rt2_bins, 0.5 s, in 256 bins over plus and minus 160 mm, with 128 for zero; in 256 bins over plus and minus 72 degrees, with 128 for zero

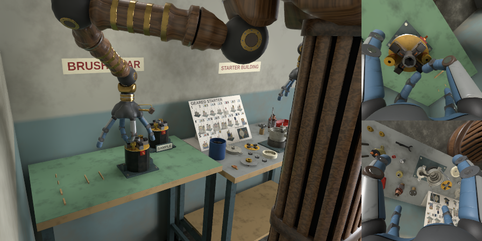R 389 -636 1060, 0 0 -100, 44 90 0, 195, tips 0 -110 179, 109 0 179, 0 109 179, -109 0 179. L 560 376 941, -10 8 -99, -99 4 11, 11, tips 0 15 163, 122 0 174, 0 -16 163, -121 0 174. Base. Camera -393 791 1373, 77 -56 -31, -58 -81 3

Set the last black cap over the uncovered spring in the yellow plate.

0 128 128 128 128 128 128 0 128 128 128 128 128 128 128 128 128 128 128 128 128 128 128 128 128 128 239 128 131 130 128 128 128 128 124 131 128 128 128 128 128 128
